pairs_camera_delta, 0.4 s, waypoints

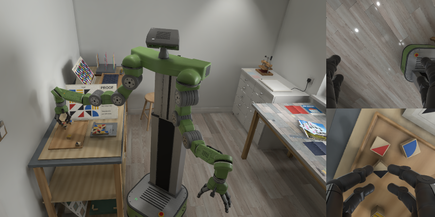R -775 104 1763, -5 86 50, 79 -27 54, 22, tips 18 -19 146, 18 19 146, -18 19 147, -18 -19 147. L 254 461 1131, -5 86 50, -84 -31 44, 126, tips 18 74 147, 18 -74 147, -18 -74 147, -18 74 147. Base. Camera 1094, 5 -86 -50

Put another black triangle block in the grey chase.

R: position x=-1 y=+13 z=+8 rotation rx=+0.0 ry=+0.0 rz=+0.1 index index_x=+0 index_y=+0 index_z=+0 middle middle_x=+0 middle_y=+0 middle_z=+0 ring ring_x=+0 ring_y=+0 ring_z=+0 | L: position x=+0 y=+0 z=+0 | base forward=+0 left=+0 turn_left=+0.0
